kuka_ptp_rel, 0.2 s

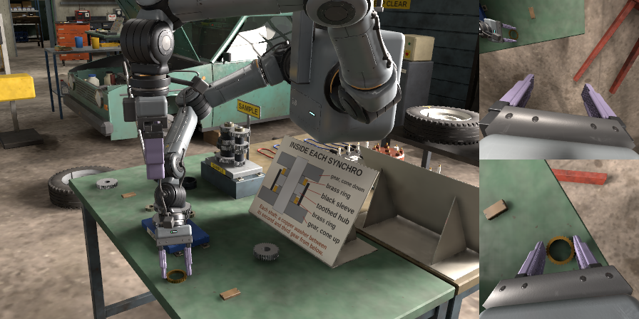R joints 66 18 -105 82 -38 -4 -124, 445 53 20, 0 50 -87, 100 1 0, 55. L joints 144 40 -139 95 -78 38 131, 500 343 446, 0 0 -100, 0 100 0, 94. Torso joints 552. Base. Camera 529 1131 732, -22 -92 -34, -97 22 1

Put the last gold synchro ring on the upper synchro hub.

R: PTP_REL {A1 1.38, A2 1.02, A3 0.82, A4 2.61, A5 -1.39, A6 -0.64, A7 1.68}
R: GRIP(45.4)
L: PTP_REL {A1 -0.03, A2 -0.04, A3 0.01, A4 -0.06, A5 0.02, A6 0.01, A7 0.00}
